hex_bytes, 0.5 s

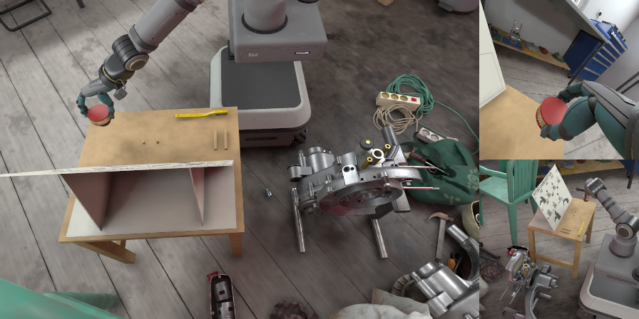R -391 591 472, -16 96 -23, -99 -15 7, 50, tips 12 8 105, 20 71 105, 6 71 105. Base. Camera 1099, -1 88 48, 100 1 0

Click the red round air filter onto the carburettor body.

8DD2766927AE84A5C48EC800800800800800800800800800800800800
